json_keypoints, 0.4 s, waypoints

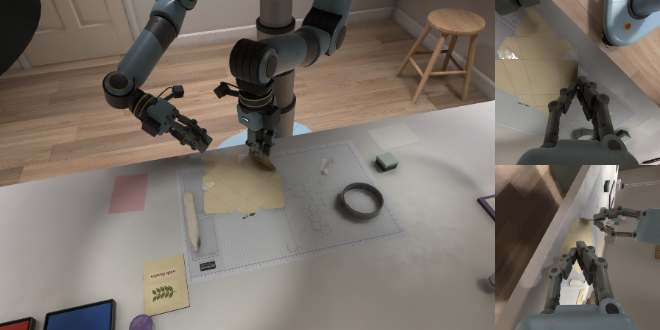R 502 100 39, -13 89 -44, -6 43 90, 0. L 452 220 40, -6 1 -100, -99 14 7, 0. Camera 918 511 580, -56 -39 -73, -54 84 -4
{"right": {"points": [518.0, -6.9, 91.7, 502.5, 95.4, 30.1, 501.3, 104.1, 48.1]}, "left": {"points": [459.8, 218.5, 159.8, 442.3, 221.6, 40.8, 462.0, 218.8, 39.4]}}

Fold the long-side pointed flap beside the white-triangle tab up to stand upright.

{"right": {"points": [526.8, -62.4, 131.8, 511.1, 40.1, 70.6, 509.9, 48.8, 88.8]}, "left": {"points": [497.6, 284.1, 160.2, 480.8, 287.7, 41.0, 500.5, 284.4, 39.8]}}
